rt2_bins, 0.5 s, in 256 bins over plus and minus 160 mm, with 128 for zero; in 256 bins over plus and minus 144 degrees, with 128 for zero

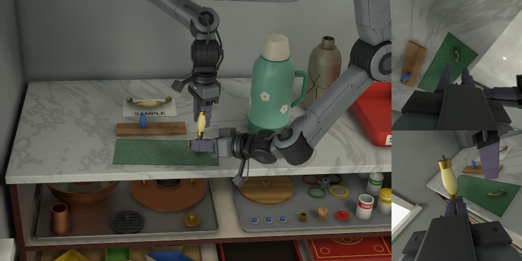R 86 74 107, 49 81 -32, 77 -57 -28, 7. L 206 65 112, 0 1 -100, -89 -45 0, 28. Base. Camera -1371 81 1043, 85 0 -52, 2 -100 3

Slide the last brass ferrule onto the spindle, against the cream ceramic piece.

0 118 129 128 129 130 129 255 128 128 109 128 128 128 179 128 128 128
